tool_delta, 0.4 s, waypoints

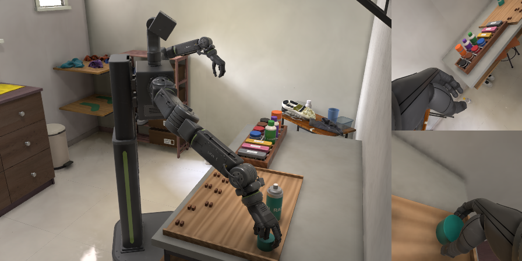R 211 696 863, 0 100 0, 63 0 -78, 60, tips 12 2 105, 20 75 105, 5 75 105, -8 34 55, -18 33 50. L 129 461 2015, 0 100 0, -81 0 58, 15, tips 13 -25 105, 20 -53 105, 5 -54 105, -9 -34 55, -18 -33 50. Base. Camera 734, 0 37 93, 100 0 0

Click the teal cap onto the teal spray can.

R500500502500500500488t500506500i500493500m500492500r500500500l501500499 L500500500500500500501t499500499i500500500m500500500r500500499l500500500
